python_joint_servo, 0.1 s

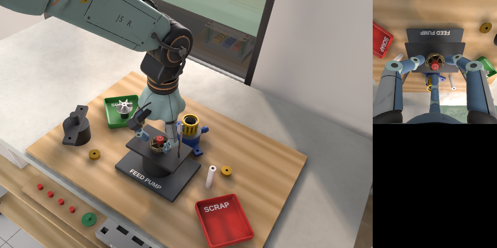R joints 21 19 99 5 51 -76, 445 -171 124, 1 0 -100, 61 79 1, 48, tips 0 -32 147, 28 16 146, -28 16 147. Torso joints 166. Camera -19 -392 689, 67 24 -71, 41 -91 9
arm.servo_j([0.364, 0.326, 1.733, 0.092, 0.894, -1.330])
arm.gripper.move(0.048)
arm.move_thumb(0.000, -0.032, 0.147)
arm.move_index(0.028, 0.016, 0.146)
arm.move_middle(-0.028, 0.016, 0.147)
torso.move(0.166)

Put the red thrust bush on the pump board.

arm.gripper.move(0.027)
arm.move_thumb(0.000, -0.020, 0.147)
arm.move_index(0.018, 0.010, 0.146)
arm.move_middle(-0.018, 0.010, 0.147)
